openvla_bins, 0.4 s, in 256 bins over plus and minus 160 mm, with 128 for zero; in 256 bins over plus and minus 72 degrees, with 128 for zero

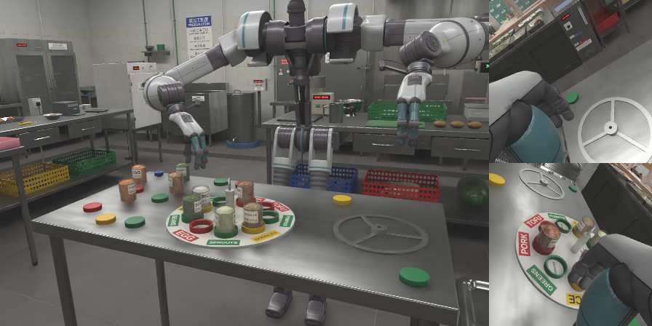R -172 -8 1291, 2 97 24, 54 19 -82, 80, tips 21 7 153, 29 108 155, 6 108 154. L 435 -75 1014, 2 97 25, 37 -24 90, 75, tips 21 -10 153, 30 -106 155, 6 -106 155. Base. Camera 445, -3 -97 -25

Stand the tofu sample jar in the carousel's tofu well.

87 124 154 127 100 120 172 128 128 128 128 128 128 128 128 128 128 128 128 128 128 128 162 128 128 128 128 128 128 128 128 128 128 128 128
